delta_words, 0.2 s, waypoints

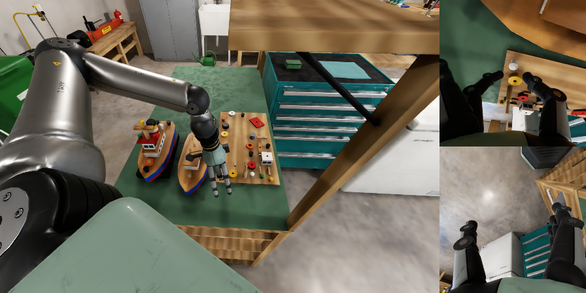R 509 332 -19, -1 100 0, -84 -1 54, 126, tips 0 -75 145, 23 74 147, 0 74 147, -23 74 147. L 3 556 371, 21 98 -2, -9 4 99, 33, tips 0 27 145, 23 -103 129, 0 -24 146, -23 -103 129. Base. Head 33 48. Camera 1466, 0 75 67, 100 0 0

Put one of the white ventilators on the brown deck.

R right 0 L right 1 down 11 near 1 close 1t500500500i500500500m500500500r500500499
